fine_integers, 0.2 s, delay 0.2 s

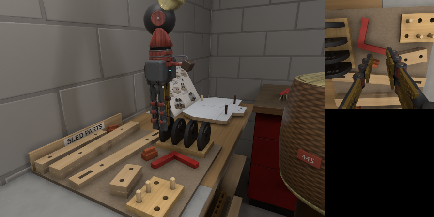R 512 -229 172, -1 -1 -100, 75 66 -1, 29. Base. Camera 707 321 390, -32 -90 -29, -94 34 -3
51231,-22867,17198,-12983,-28582,215,2883,0,0,0

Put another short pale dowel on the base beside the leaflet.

57652,-14793,16929,-13101,-28509,-59,2882,-1,1,0
